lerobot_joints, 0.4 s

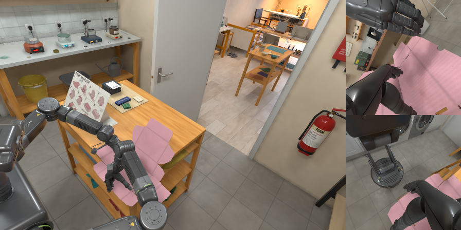R joints 96 28 -80 103 108 -100 -35, 378 -100 950, 3 -51 -86, -46 76 -46, 96, tips 15 -12 123, 21 106 124, 4 106 125, -13 107 122, -28 104 102. L joints 108 34 -112 99 104 -31 -39, 526 34 889, 33 -3 -94, -1 100 -3, 96, tips 15 12 123, 21 -105 124, 4 -106 125, -13 -107 122, -28 -104 102. Torso joints 231. Base. Camera 98 -566 1807, 63 49 -60, 67 -73 11
{"right_j1.pos": 95.8, "right_j2.pos": 27.6, "right_j3.pos": -79.9, "right_j4.pos": 102.9, "right_j5.pos": 107.6, "right_j6.pos": -100.4, "right_j7.pos": -35.4, "right_grip.pos": 100, "right_thumb_x.pos": 14.8, "right_thumb_y.pos": -12.2, "right_thumb_z.pos": 123.0, "right_index_x.pos": 21.1, "right_index_y.pos": 105.7, "right_index_z.pos": 124.2, "right_middle_x.pos": 4.0, "right_middle_y.pos": 106.3, "right_middle_z.pos": 125.3, "right_ring_x.pos": -12.5, "right_ring_y.pos": 106.7, "right_ring_z.pos": 121.6, "right_little_x.pos": -28.1, "right_little_y.pos": 104.4, "right_little_z.pos": 102.2, "left_j1.pos": 107.6, "left_j2.pos": 33.9, "left_j3.pos": -112.0, "left_j4.pos": 98.5, "left_j5.pos": 104.1, "left_j6.pos": -31.1, "left_j7.pos": -38.5, "left_grip.pos": 100, "left_thumb_x.pos": 15.5, "left_thumb_y.pos": 12.2, "left_thumb_z.pos": 122.7, "left_index_x.pos": 20.9, "left_index_y.pos": -105.4, "left_index_z.pos": 124.1, "left_middle_x.pos": 3.9, "left_middle_y.pos": -106.3, "left_middle_z.pos": 125.3, "left_ring_x.pos": -12.5, "left_ring_y.pos": -106.9, "left_ring_z.pos": 121.5, "left_little_x.pos": -28.1, "left_little_y.pos": -104.4, "left_little_z.pos": 102.2, "t1.pos": 231.4, "forward.pos": 0.0, "left.pos": 0.0, "turn_left.pos": 0.0}

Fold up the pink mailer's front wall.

{"right_j1.pos": 94.2, "right_j2.pos": 23.8, "right_j3.pos": -81.0, "right_j4.pos": 109.2, "right_j5.pos": 104.9, "right_j6.pos": -102.0, "right_j7.pos": -44.4, "right_grip.pos": 100, "right_thumb_x.pos": 14.5, "right_thumb_y.pos": -12.5, "right_thumb_z.pos": 123.1, "right_index_x.pos": 21.1, "right_index_y.pos": 105.6, "right_index_z.pos": 124.3, "right_middle_x.pos": 3.9, "right_middle_y.pos": 106.3, "right_middle_z.pos": 125.3, "right_ring_x.pos": -12.6, "right_ring_y.pos": 106.7, "right_ring_z.pos": 121.6, "right_little_x.pos": -28.2, "right_little_y.pos": 104.3, "right_little_z.pos": 102.2, "left_j1.pos": 105.8, "left_j2.pos": 33.1, "left_j3.pos": -109.2, "left_j4.pos": 94.9, "left_j5.pos": 109.7, "left_j6.pos": -35.5, "left_j7.pos": -42.7, "left_grip.pos": 100, "left_thumb_x.pos": 15.5, "left_thumb_y.pos": 12.4, "left_thumb_z.pos": 122.7, "left_index_x.pos": 20.8, "left_index_y.pos": -105.4, "left_index_z.pos": 124.1, "left_middle_x.pos": 4.0, "left_middle_y.pos": -106.2, "left_middle_z.pos": 125.3, "left_ring_x.pos": -12.5, "left_ring_y.pos": -106.9, "left_ring_z.pos": 121.5, "left_little_x.pos": -28.1, "left_little_y.pos": -104.4, "left_little_z.pos": 102.2, "t1.pos": 231.4, "forward.pos": -0.1, "left.pos": 0.0, "turn_left.pos": 0.0}
